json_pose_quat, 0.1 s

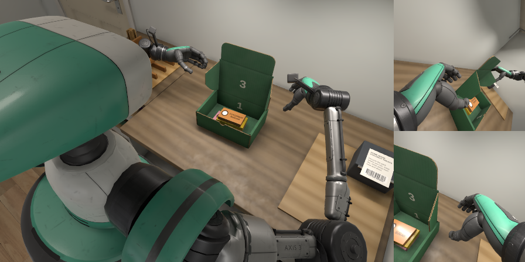R 611 -178 1032, 10 44 -89, 97 15 18, 68, tips 15 5 125, 21 88 126, 4 88 126, -12 89 122, -27 90 109. L 576 182 1040, -21 -94 -27, -97 23 -2, 60, tips 15 -10 124, 21 -84 125, 4 -84 125, -12 -85 121, -28 -87 110. Base. Camera -38 -303 1610, 48 40 -78, 60 -80 -5
{"right": {"position": [0.611, -0.178, 1.032], "rotation": [0.106, -0.619, -0.750, -0.207], "gripper": 0.068, "thumb": [0.015, 0.005, 0.125], "index": [0.021, 0.088, 0.126], "middle": [0.004, 0.088, 0.126], "ring": [-0.012, 0.089, 0.122], "little": [-0.027, 0.090, 0.109]}, "left": {"position": [0.576, 0.182, 1.040], "rotation": [0.467, 0.490, -0.629, 0.383], "gripper": 0.060, "thumb": [0.015, -0.010, 0.124], "index": [0.021, -0.084, 0.125], "middle": [0.004, -0.084, 0.125], "ring": [-0.012, -0.085, 0.121], "little": [-0.028, -0.087, 0.110]}, "base": [0.000, 0.000, 0.000]}

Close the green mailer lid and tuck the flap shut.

{"right": {"position": [0.616, -0.175, 1.032], "rotation": [0.103, -0.620, -0.749, -0.207], "thumb": [0.015, 0.006, 0.125], "middle": [0.004, 0.088, 0.125], "ring": [-0.013, 0.089, 0.122]}, "left": {"position": [0.576, 0.182, 1.041], "thumb": [0.015, -0.009, 0.124], "ring": [-0.013, -0.085, 0.121]}}
